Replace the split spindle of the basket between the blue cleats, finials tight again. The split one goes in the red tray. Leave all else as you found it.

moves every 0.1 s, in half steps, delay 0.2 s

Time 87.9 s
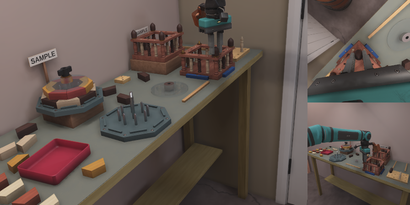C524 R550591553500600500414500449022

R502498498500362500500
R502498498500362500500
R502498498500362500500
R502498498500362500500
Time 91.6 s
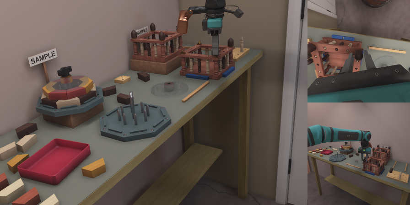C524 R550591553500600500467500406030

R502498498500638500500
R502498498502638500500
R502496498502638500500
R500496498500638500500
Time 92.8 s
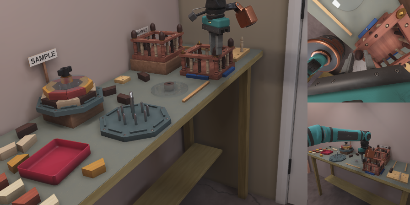C524 R550591553500600501461499592030

R502498500500546500500
hold
R502498498500502500500
hold
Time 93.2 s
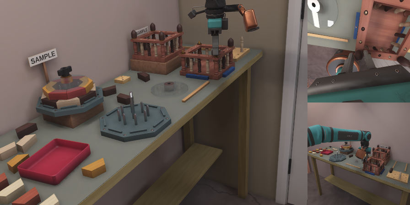C524 R550591553500600500521500598030

hold
R500496498500454500470
R500496498500406500500
R500496498500370500500
R502498498500362500500
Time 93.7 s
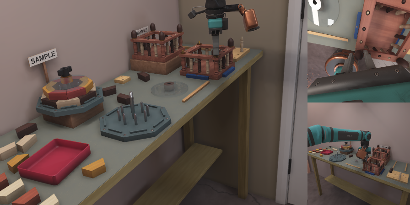C524 R550591553500600500508500600030

R502498498502362500500
R502498498502364500500
R502498498502364500500
R502498498500362500500
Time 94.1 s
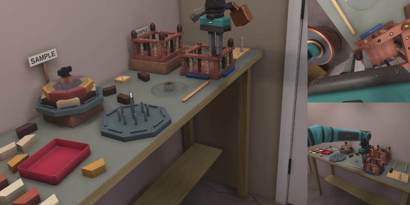C524 R550591553500600500432500573023

R502498498500362500500
R500498498500362502500
R500496500500362502500
R502496500500362502500
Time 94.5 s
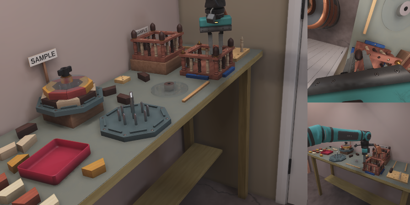C524 R550591553501600500400501499023

R502498500500362500500
R502498498500362502500
R500498498500362502500
R500496498500362502500
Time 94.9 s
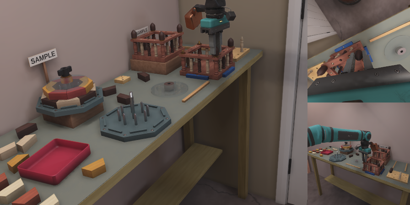C524 R550591553500600500434500425023

R502498498500364500500
R502498498500362500500
R502498498500362500500
R500496500500362500500
